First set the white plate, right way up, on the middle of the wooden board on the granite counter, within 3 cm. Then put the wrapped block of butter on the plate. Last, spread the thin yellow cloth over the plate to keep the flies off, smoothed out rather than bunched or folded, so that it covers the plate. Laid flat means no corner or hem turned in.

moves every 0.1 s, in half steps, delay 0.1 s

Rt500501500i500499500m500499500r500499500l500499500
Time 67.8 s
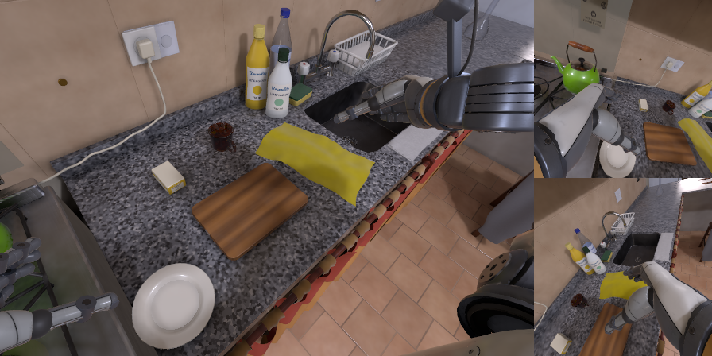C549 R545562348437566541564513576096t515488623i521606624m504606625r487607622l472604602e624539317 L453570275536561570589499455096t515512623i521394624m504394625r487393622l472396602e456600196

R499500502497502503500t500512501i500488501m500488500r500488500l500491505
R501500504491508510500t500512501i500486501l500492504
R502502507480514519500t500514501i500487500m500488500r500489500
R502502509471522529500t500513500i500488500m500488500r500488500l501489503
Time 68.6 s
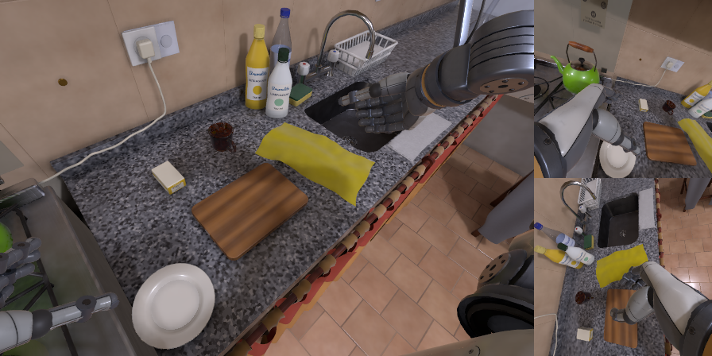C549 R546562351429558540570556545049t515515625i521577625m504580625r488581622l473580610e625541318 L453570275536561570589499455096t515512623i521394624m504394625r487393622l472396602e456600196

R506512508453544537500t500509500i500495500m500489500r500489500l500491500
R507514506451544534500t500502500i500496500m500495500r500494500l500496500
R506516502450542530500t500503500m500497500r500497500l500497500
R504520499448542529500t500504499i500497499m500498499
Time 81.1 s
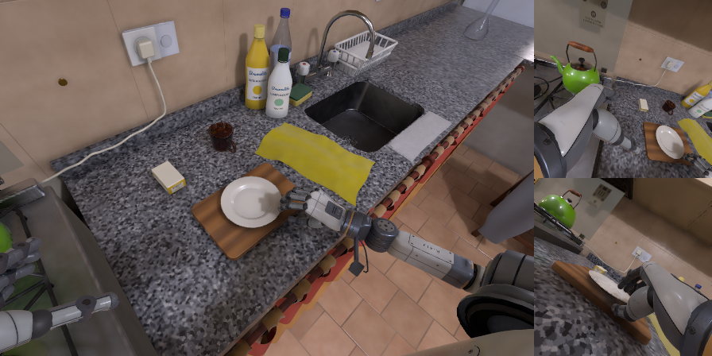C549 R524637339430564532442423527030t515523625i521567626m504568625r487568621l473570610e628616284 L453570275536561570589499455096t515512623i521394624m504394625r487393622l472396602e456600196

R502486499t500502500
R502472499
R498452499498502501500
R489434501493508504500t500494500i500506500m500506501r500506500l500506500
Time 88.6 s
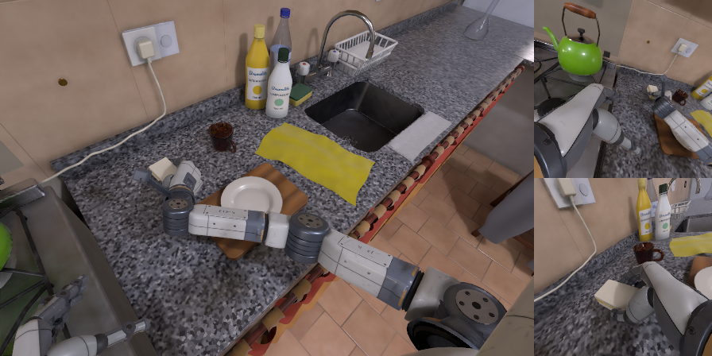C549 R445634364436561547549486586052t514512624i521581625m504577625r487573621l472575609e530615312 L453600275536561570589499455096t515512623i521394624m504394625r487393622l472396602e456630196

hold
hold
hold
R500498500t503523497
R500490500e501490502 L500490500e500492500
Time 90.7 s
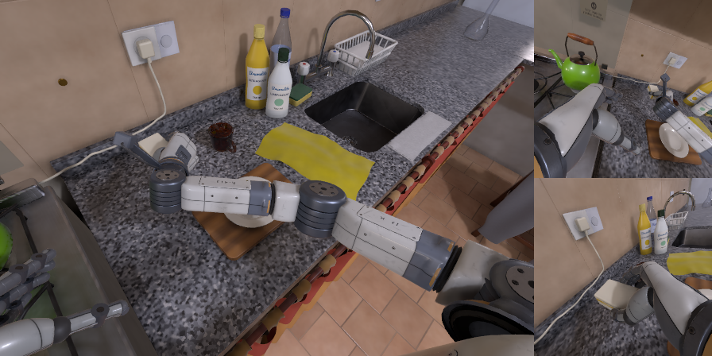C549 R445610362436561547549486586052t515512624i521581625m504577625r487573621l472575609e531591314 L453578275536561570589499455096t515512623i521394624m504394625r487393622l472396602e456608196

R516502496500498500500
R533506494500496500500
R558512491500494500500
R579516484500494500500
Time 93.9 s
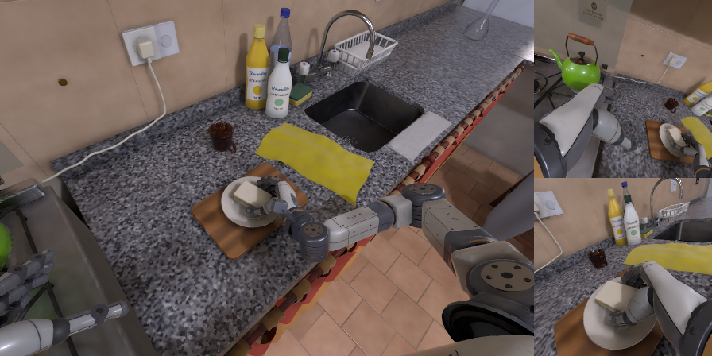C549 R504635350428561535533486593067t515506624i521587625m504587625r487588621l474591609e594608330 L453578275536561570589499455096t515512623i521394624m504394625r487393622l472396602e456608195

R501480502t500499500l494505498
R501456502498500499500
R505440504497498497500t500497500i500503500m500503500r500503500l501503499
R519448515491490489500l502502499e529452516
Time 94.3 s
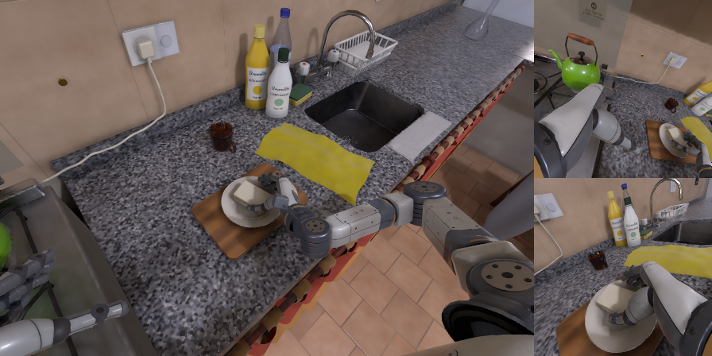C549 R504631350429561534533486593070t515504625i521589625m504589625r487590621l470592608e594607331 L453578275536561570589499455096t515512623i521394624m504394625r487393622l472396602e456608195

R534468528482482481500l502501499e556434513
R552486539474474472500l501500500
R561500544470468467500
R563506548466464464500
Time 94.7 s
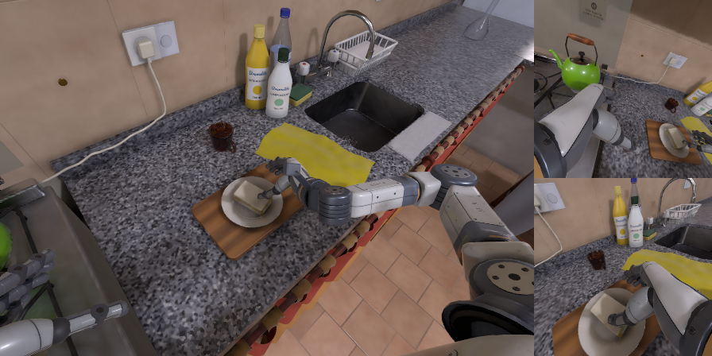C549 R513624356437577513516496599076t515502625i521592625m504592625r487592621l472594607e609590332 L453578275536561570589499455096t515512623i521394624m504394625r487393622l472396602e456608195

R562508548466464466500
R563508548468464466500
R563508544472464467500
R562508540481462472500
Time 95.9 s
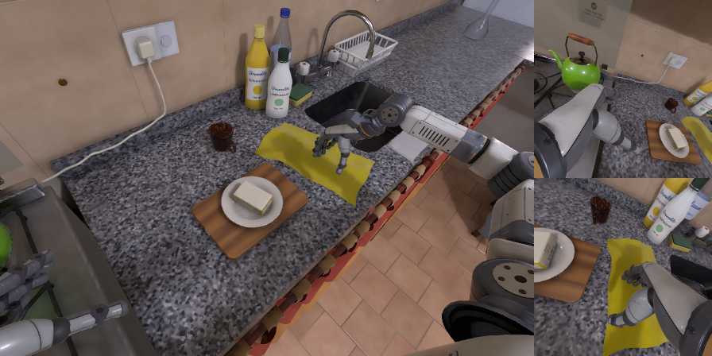C549 R555627378487596475442513580076t515501625i521592625m504592625r487592621l472594607e625578325 L453578275536561570589499455096t515512623i521394624m504394625r487393622l472396602e456608195

R564510524526460509500
R560524525518470503500
R553532527509478496500
R536530518504484495500
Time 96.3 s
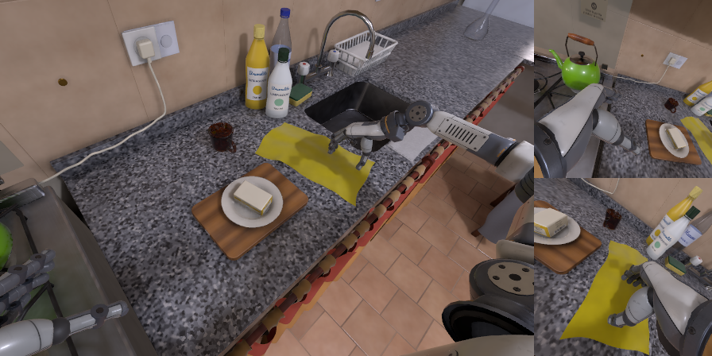C549 R569629384486598489421495561076t515501625i521592625m504592625r487592621l472594607e630575320 L453578275536561570589499455096t515512623i521394624m504394625r487393622l472396602e456608195

R520520510501490496500
R511510505
hold
hold
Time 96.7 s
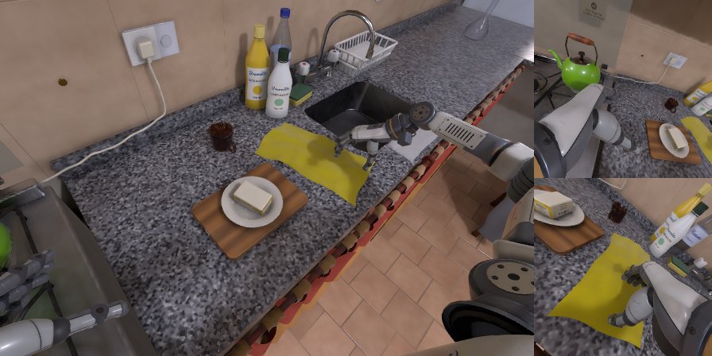C549 R575634387489599490416497555076t515501625i521592625m504592625r487592621l472594607e628576322 L453578275536561570589499455096t515512623i521394624m504394625r487393622l472396602e456608195

hold
R500510500
R499522502
R499538502
R501548502
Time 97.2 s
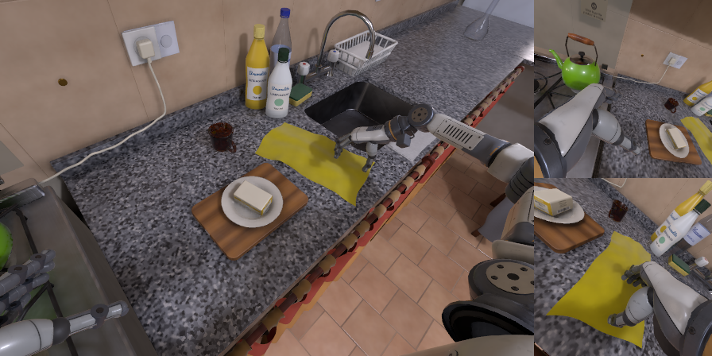C549 R575636387489599490416497555076t515501625i521592625m504592625r487592621l472594607e628577322 L453578275536561570589499455096t515512623i521394624m504394625r487393622l472396602e456608195

R501546502
R500536500
R501526498
R500516500
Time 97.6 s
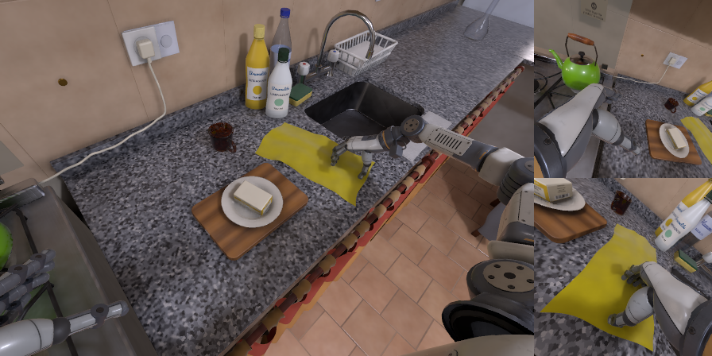C549 R575646388489599489416497555076t515501625i521592625m504592625r487592621l472594607e626580323 L453578275536561570589499455096t515512623i521394624m504394625r487393622l472396602e456608195

hold
R501514498
Rt500501500
Rm500501500
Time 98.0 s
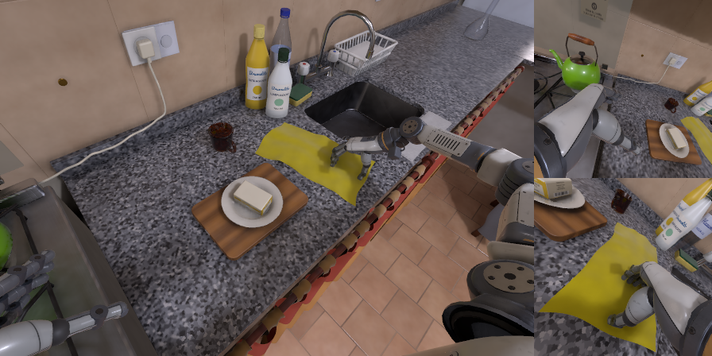C549 R575646388490599490416497555077t515501624i521592625m504592625r487592621l472594607e626580324 L453578275536561571589499455096t515512623i521394624m504394625r487393622l472396602e456608195

Rt500507500i500494500m500494500r500493500l500495502
R501514498500500500500t500513500i500488500m500488500r500487500l500489502
Rt500514500i500488500m500488500r500488500l500488501
Rt500514500i500488500m500488500r500488500l500489500
Rt499513500i500488500m500488500r500488500l500490500
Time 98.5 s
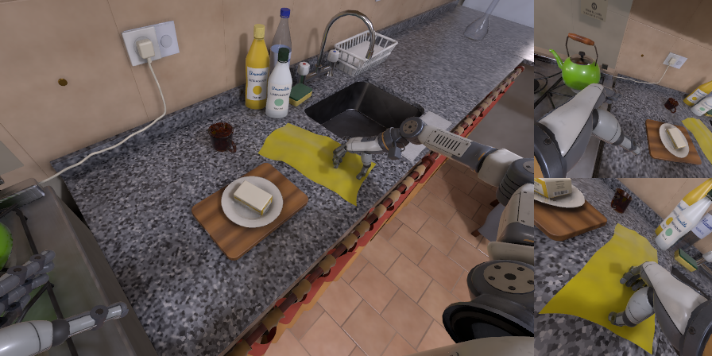C549 R575646388490599490417497555060t516506624i521580625m504582625r487580621l472581609e626580323 L453578275536561571589499455096t515512623i521394624m504394625r487393622l472396602e456608195

Rt499513501i500488500m500489501r500488500l500488500
Rt499512501i500487500m500489501r500488500l500489500
Rt499512500i500487500m500488500r500488500l500489500
Rt499513500i500494500m500488500r500495500l500494500
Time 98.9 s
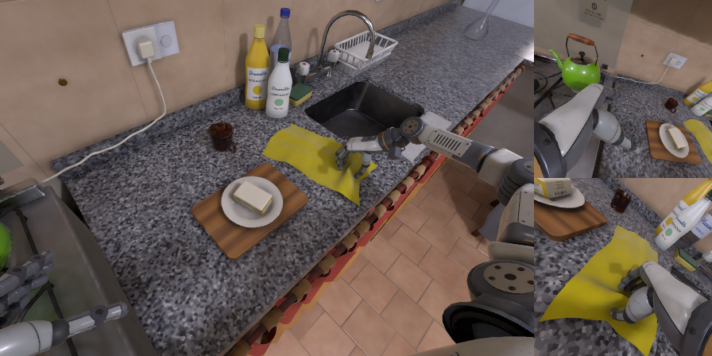C549 R575646388490599490417497555037t516514625i521564626m504568626r487564622l472567609e626580323 L453578275536561571589499455096t515512623i521394624m504394625r487393622l472396602e456608195

Rt499514500i500496500m500495500r500496500l500494500
Rt499515499m500495500
Rt499514499m500499500r500497500l500497500
Rt500521494i499489496m500493498r500493500l500493500
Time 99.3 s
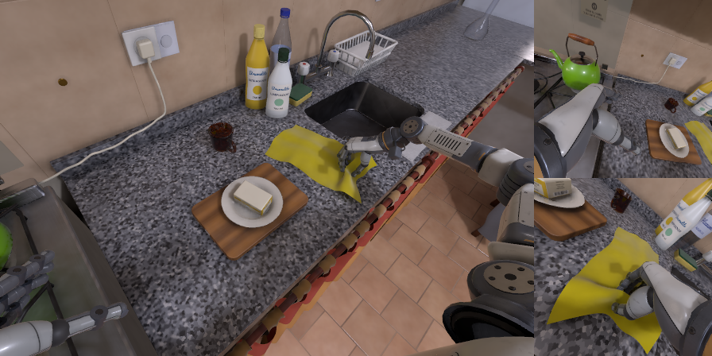C549 R575646388490599490417497555019t516525625i521559626m504559625r487558622l472560610e626580323 L453578275536561571589499455096t515512623i521394624m504394625r487393622l472396602e456608195

Rt503535485i499479491m500489496r500492500l500493500
Rt505541477i498475488m500486495l500494500
Rt505536479
Rt504534481r500499500l500498500
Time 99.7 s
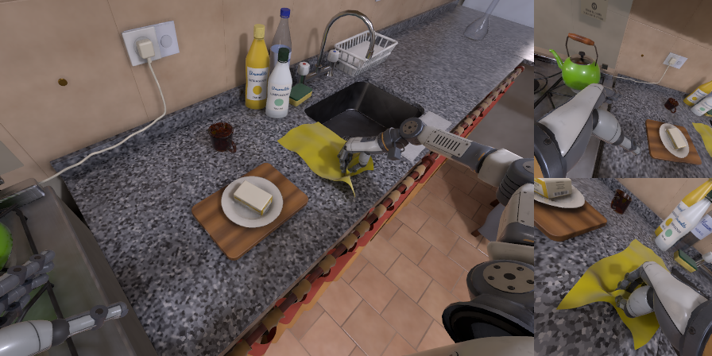C549 R575646388489599491417496555000t517539622i523552624m503552623r487550622l472553610e626580323 L453578275536561571589499455096t515512623i521394624m504394625r487393622l472396602e456608195

R503506497i496477489m502491497r500498500l500498500
R503498497t504534480i496476488m502490496l500497499
R499478498498498499500t505535480i496474488m501489496r500498500
R497454497499496502500t505536479m500489495
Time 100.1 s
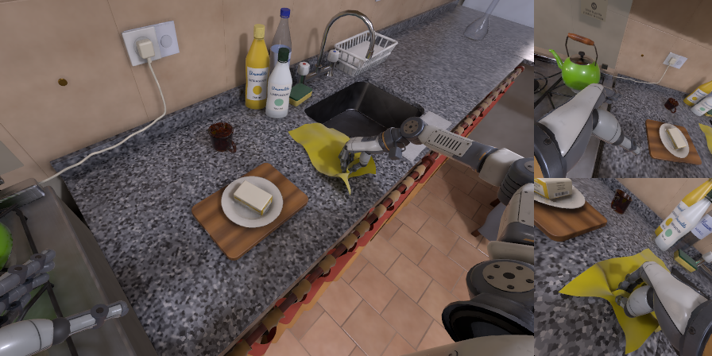C549 R575645387490599490416497555000t516539622i522552625m505551623r487548622l472550609e626580323 L453578275536561570589499455096t515512623i521394624m504394625r487393622l472396602e456608195

R491428495502490507500t504531484i497477489m500491496
R483410493505484512500t503525489i497480491m500492497 L500500500
R477400492506480514500t502517494i498484494m500495499
R476396489504478516500t502519493i498483493m500494498
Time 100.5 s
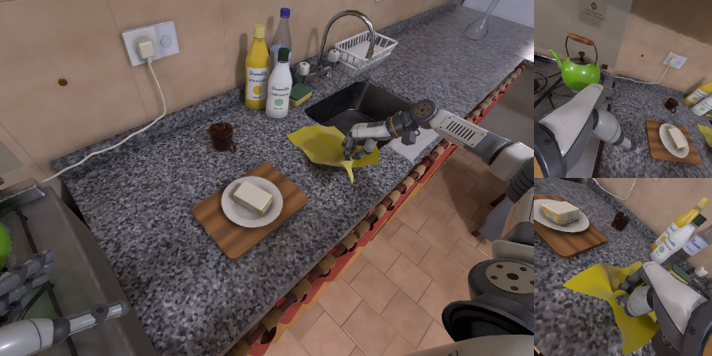C549 R572629387485598491412490547000t515539623i522552626m504550624r487547622l472549609e628577322 L453578275536561570589499455096t515512623i521394624m504394625r487393622l472396602e456608195

R477394487504478516500t503525490i496481492m501492497
R476394489506478516500t503531486i495480490m501490495
R476396489505476518500t505534482i495477488m501489494
R476396489505476518500t506538479i496474486m501487493
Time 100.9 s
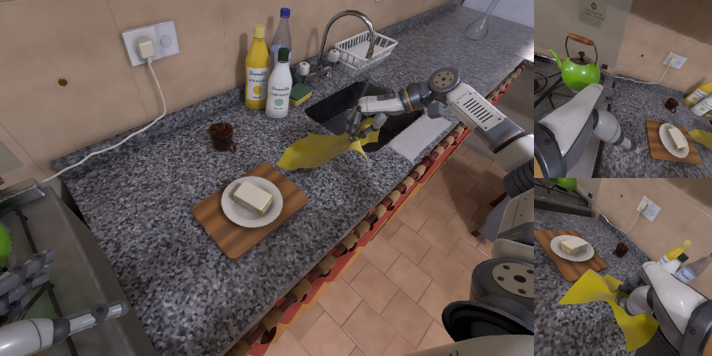C549 R566606384474596493408478531000t515538623i522551626m505550625r487547622l472549609e627576322 L453578275536561570589499455096t515512623i521394624m504394625r487393622l472396602e456608196

R476398489504478516500t507541476i496471485m501486493e463496527 Le501500498
R474396489504476516500t506538478i496473486m503488493
R472400490506478516500t505532484i497477489m502490495
R468406487506478516500t503525490i497481492m501491496
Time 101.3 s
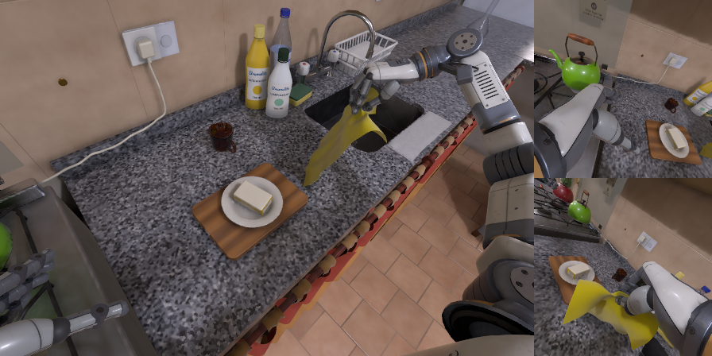C549 R561583382464593491407465513000t515539624i522551626m503549626r487547622l472549609e620575329 L453578275536561570589499455096t515512623i521394624m504394625r487393622l472396602e456608195

R461420485505480514500t503520492i498484493m502493496
R451434480505482512500t503521492
R440450477503484511500m502492496
R433462473503486511500
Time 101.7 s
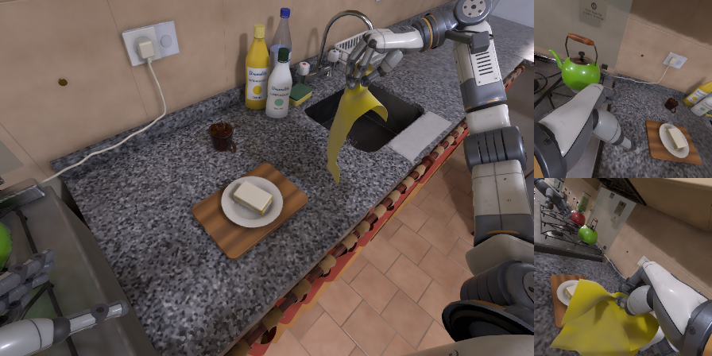C549 R551566378457589489410456499000t514537624i520550625m503549625r487547622l472549609e608571334 L453578275536561570589499455096t515512623i521394624m504394625r487393622l472396602e456608195

R423476471504488509500
R415490469502490507500t504523491e480506505
R412496466502490507500
R412496466502492509500t504526490i499484493
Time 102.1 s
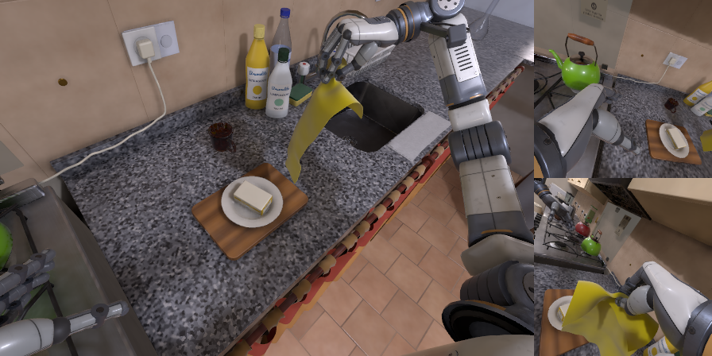C549 R534562371452587487413451490000t514536624i520550625m504548626r487547622l472549609e602571337 L453578275536561570589499455096t515512623i521394624m504394625r487393622l472396602e456608195

R412496466502492509500t504525490
R412498466502490507500t503523491i498485494
R412498466504490507500
R412498466502492507500i495487494
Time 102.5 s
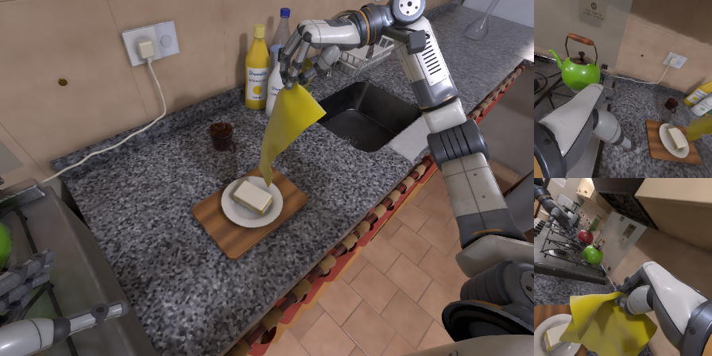C549 R514561364449585484417447482000t515536624i526548625m504549626r487547622l472549609e594573339 L453578275536561570589499455096t515512623i521394624m504394625r487393622l472396602e456608195

R412496466502492507500i493490495e449498505
R412496466502492507500e448494502
R417498469502492507500i496487494e446496500
R423500471502492507500t505527488i500482492m501491495e449500496
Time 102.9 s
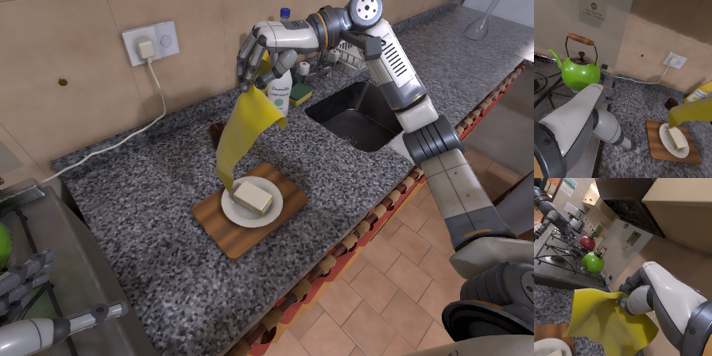C549 R495560356446582482421443476000t513537624i518551626m504549626r487547622l472549609e583573340 L453578275536561570589499455096t515512623i521394624m504394625r487393622l472396602e456608195

R440504477t505526489
R453508481t504523491i500485493m500492496
R464508486i498485494
R470508490
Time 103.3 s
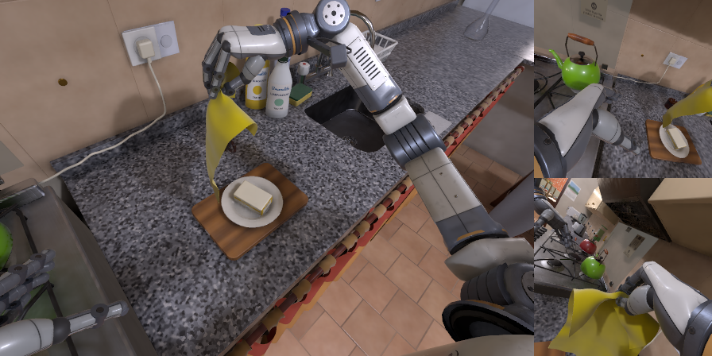C549 R482561351445581481423442474000t513537624i519551626m504549626r487547622l472549609e573572339 L453578275536561570589499455096t515512623i521394624m504394625r487393622l472396602e456608195

R477506492
R485504494i494489495
hold
hold
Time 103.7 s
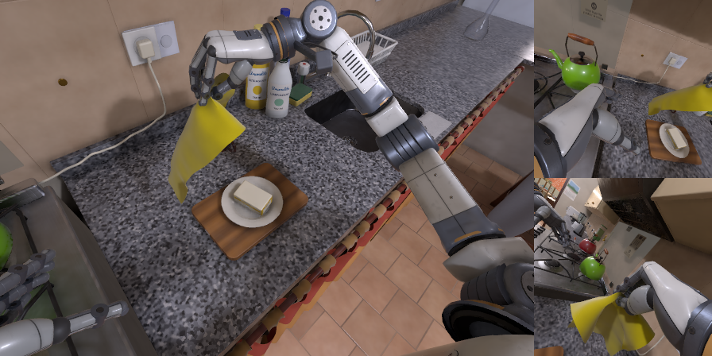C549 R478562350445581481423442474000t513538624i525547625m503549626r487547622l472549609e570573339 L453578275536561570589499455096t515512623i521394624m504394625r487393622l472396602e456608195

R500500500
hold
hold
hold
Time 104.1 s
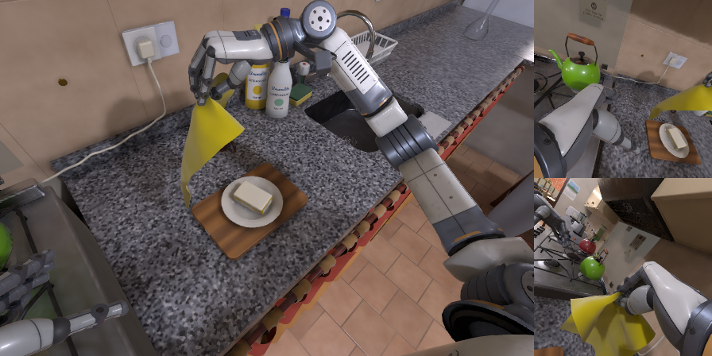C549 R478563350445581482423442474000t513538624i525548625m503549626r487547622l472549609e570573339 L453578275536561570589499455096t515512623i521394624m504394625r487393622l472396602e456608195

hold
hold
hold
hold
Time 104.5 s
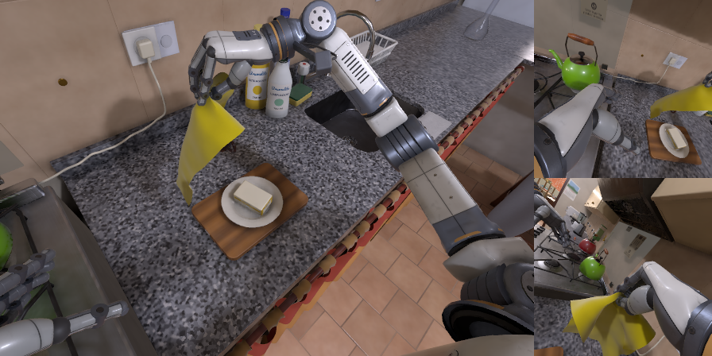C549 R478563350445581482423442474000t513538624i525548625m503549626r487547622l472549609e570573339 L453578275536561570589499455096t515512623i521394624m504394625r487393622l472396602e456608195

hold
hold
hold
hold
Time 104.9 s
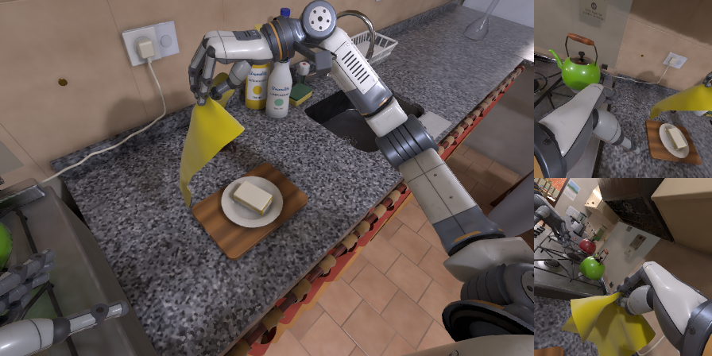C549 R478563350445581482423442474000t513538624i525548625m503549626r487547622l472549609e570573339 L453578275536561570589499455096t515512623i521394624m504394625r487393622l472396602e456608195

hold
hold
hold
hold
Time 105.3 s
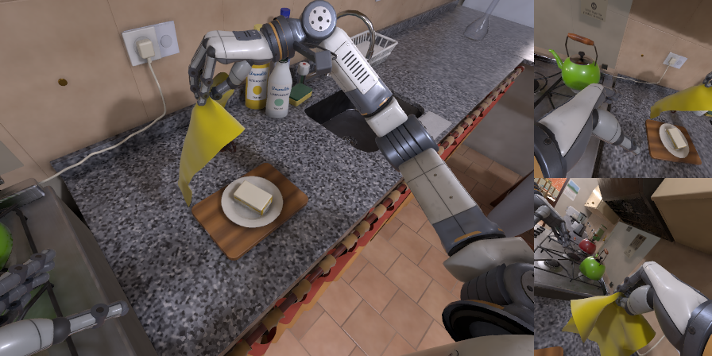C549 R478563350445581482423442474000t513538624i525548625m503549626r487547622l472549609e570573339 L453578275536561570589499455096t515512623i521394624m504394625r487393622l472396602e456608195

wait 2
R500502500
R500508500499498502500
R500520500498496501500
R499538498494492500500
R497552497490490499500
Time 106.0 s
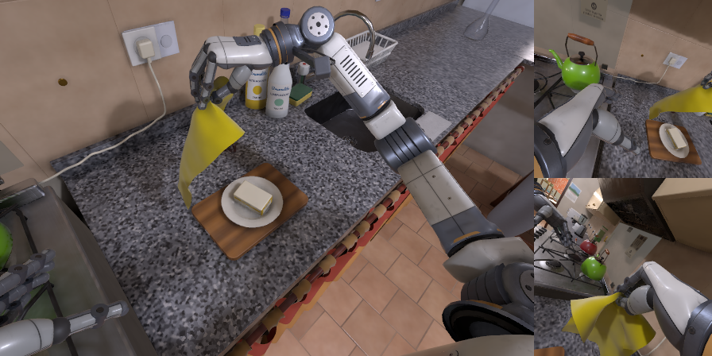C549 R478565349444581479424441473000t513538624i525548625m503549626r487547622l472549609e570574339 L453578275536561570589499455096t515512623i521394624m504394625r487393622l472396602e456608195

R499560498490488499500
R504560499490488499500
R523554500
R539546502496496499500
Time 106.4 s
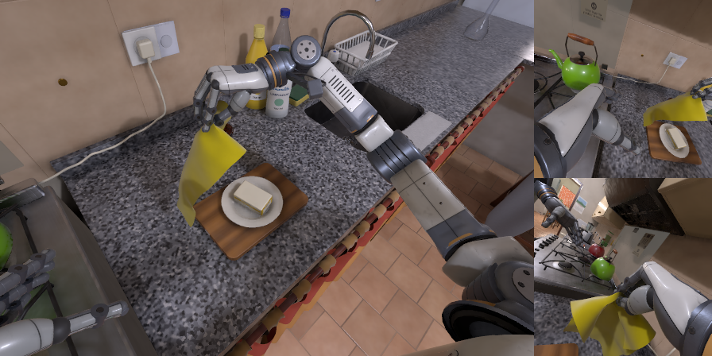C549 R479578348447579469426439471000t513538624i524548625m503549626r487547622l472549609e569581338 L453578275536561570589499455096t515512623i521394624m504394625r487393622l472396602e456608195

R551540504e553526502
R555540505500500500500e560524502
R555542505e559526497
R555544505501500498500e555522494
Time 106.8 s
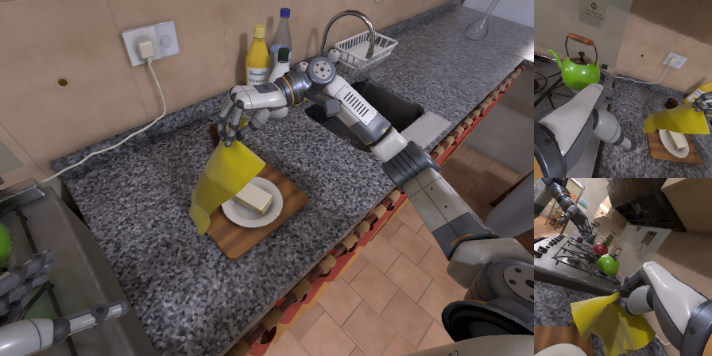C549 R489587349447579468426439471000t513538624i524548625m503549626r487547622l472549609e580588339 L453578275536561570589499455096t515512623i521394624m504394625r487393622l472396602e456608195

R557548505499498496500
R557550505499498496500
R555552505501500496500
R553552504501500496500
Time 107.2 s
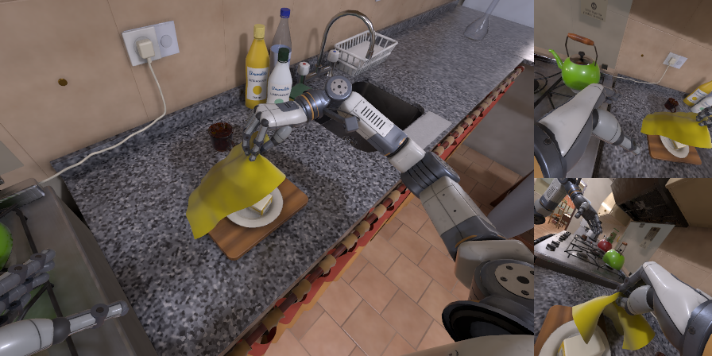C549 R502598350449580468425440471000t513538624i524548625m503549626r487547622l472549609e591593337 L453578275536561570589499455096t515512623i521394624m504394625r487393622l472396602e456608195

R551556504499500496500
R548556505
R543554503501498498500
R537552502501498498500
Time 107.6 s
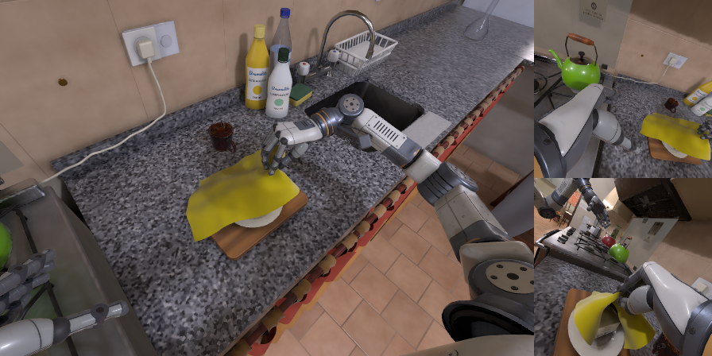C549 R513609351450581468424442471000t513538624i524548625m503549626r487547622l472549609e601596334 L453578275536561570589499455096t515512623i521394624m504394625r487393622l472396602e456608195

R529540502
R518526503501500498500
R508512502
hold
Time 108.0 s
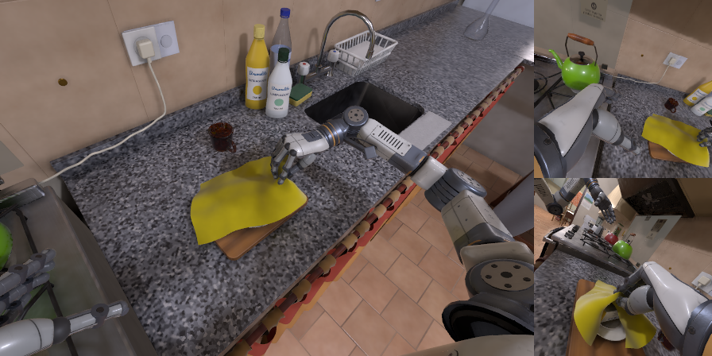C549 R518617352451581469423443471000t513538624i524548625m503549626r487547622l472549609e606598332 L453578275536561570589499455096t515512623i521394624m504394625r487393622l472396602e456608195

hold
R502504499499500496500
R504510499500500492500e503490503
R506520500502500486500
R508528500501500482500
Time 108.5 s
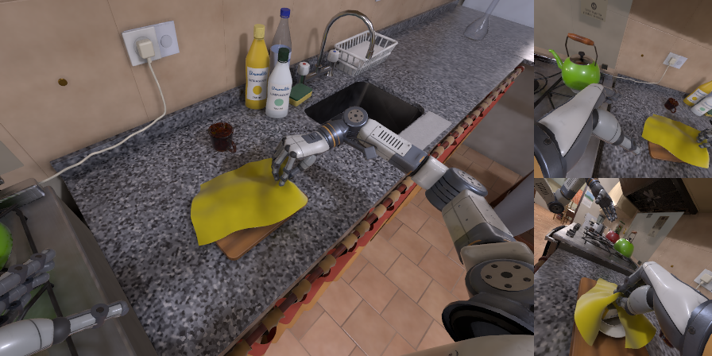C549 R519618351454583468422445471000t513538624i524548625m503549626r487547622l472549609e606597332 L453578275536561570589499455096t515512623i521394624m504394625r487393622l472396602e456608195

R509532498501500480500
R509530498502500478500
R506522500502500484500
R504514499501500490500
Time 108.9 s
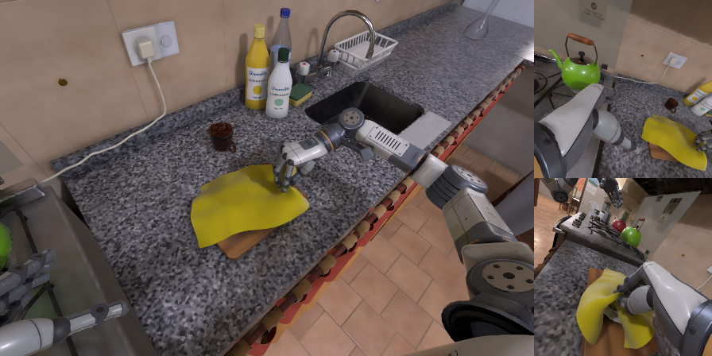C549 R521625351467589469415458470000t513538624i524548625m503549626r487547622l472549609e605596332 L453578275536561570589499455096t515512623i521394624m504394625r487393622l472396602e456608195

R502508499
R500502500501500498500
R500500500
hold
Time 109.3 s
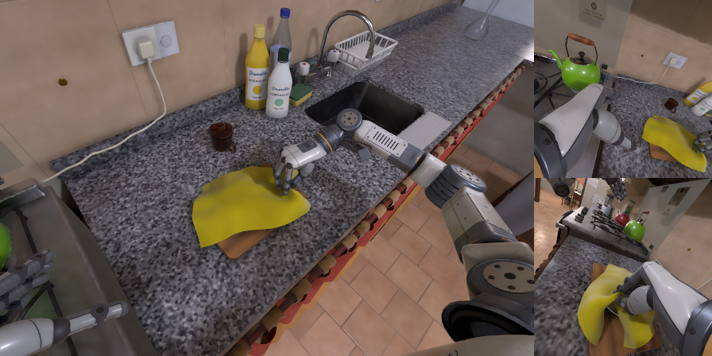C549 R522627351471591470413462470000t513538624i524548625m503549626r487547622l472549609e605596333 L453578275536561570589499455096t515512623i521394624m504394625r487393622l472396602e456608195

Rt504521492m502493496l500500501
R504498501t503511496i496498499m501502499r499508502l497508502
R506498500t502490500i498516502m500516500r499522502l497520503
R508498500t502475501i499531502m500527500r500530501l500532500
